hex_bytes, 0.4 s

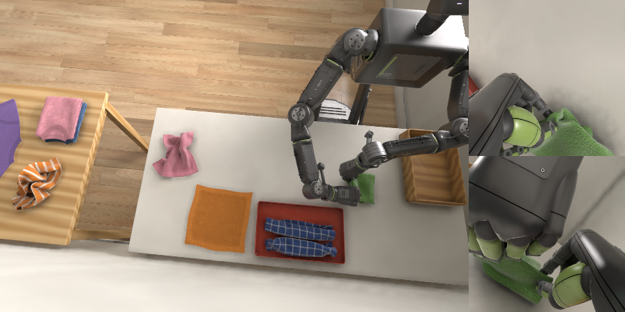R 501 1076 155, 58 81 -6, 81 -58 -9, 0, tips 15 34 124, 16 54 126, 7 45 63, -10 43 56, -22 42 51. L 508 1074 237, 52 80 -30, 82 -56 -8, 0, tips 15 -39 124, 16 -56 125, 7 -45 63, -10 -43 56, -22 -41 51. Base. Camera 1125, 0 96 29, 100 0 0

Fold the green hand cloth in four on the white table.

8066F8808800800800FFF8008008008008008008008008008008008008008008008106F8811800800800FFF800800800800800800800800800800800800800800800800800800
